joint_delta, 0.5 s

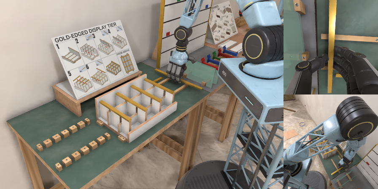R joints 80 44 12 127 -36 13 -74, 236 -465 37, 1 1 -100, 78 62 1, 9, tips 0 -17 175, 30 15 178, 0 16 178, -30 16 178. Torso joints 586. Base. Camera 674 798 768, -15 -82 -55, -99 16 3

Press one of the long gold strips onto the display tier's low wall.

R515387579561553564507491t500537477i500478490m500478490r500478491 B500500500
